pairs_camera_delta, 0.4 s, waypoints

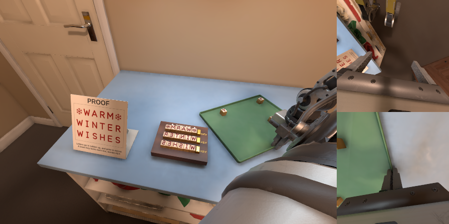R 389 118 540, 0 73 68, 38 63 -68, 4. L -298 147 131, 0 73 68, -79 42 -44, 110. Base. Head -37 43. Camera 474, 0 -73 -68

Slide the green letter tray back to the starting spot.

R: position x=+103 y=-35 z=+38 rotation rx=+0.1 ry=-18.5 rz=-17.3 grip=-4 | L: position x=+0 y=+0 z=+0 | base forward=+0 left=+0 turn_left=+0.0
